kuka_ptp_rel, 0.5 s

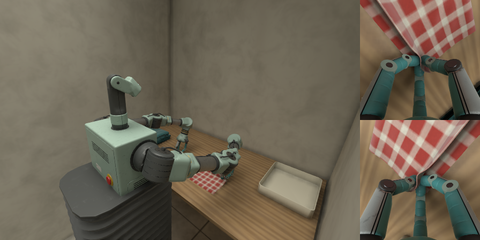R joints 69 17 -63 44 128 -144 81, 555 -214 827, -41 0 -91, 91 0 -41, 0, tips 0 -9 146, 7 4 145, -4 4 144. L joints 80 12 -99 34 145 -121 63, 567 189 827, -41 0 -91, -91 0 41, 1, tips 0 9 145, 7 -5 145, -6 -5 145. Torso joints 356. Base. Camera -260 -601 1531, 68 64 -36, 69 -72 2

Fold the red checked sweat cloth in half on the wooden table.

R: PTP_REL {A1 -0.01, A2 -0.10, A3 0.06, A4 -0.28, A5 -0.28, A6 0.16, A7 -0.32}
R: GRIP(3.4)
R: SET_thumb({thumb_x 0.0, thumb_y -11.1, thumb_z 4.7})
R: SET_index({index_x 11.5, index_y 6.9, index_z 6.5})
R: SET_middle({middle_x -10.4, middle_y 5.6, middle_z 5.9})
L: PTP_REL {A1 -0.09, A2 -0.20, A3 0.02, A4 -0.45, A5 -0.05, A6 -0.02, A7 -0.23}
L: GRIP(3.4)
L: SET_thumb({thumb_x 0.0, thumb_y 9.8, thumb_z 3.7})
L: SET_index({index_x 11.4, index_y -6.2, index_z 6.2})
L: SET_middle({middle_x -12.0, middle_y -6.6, middle_z 5.9})
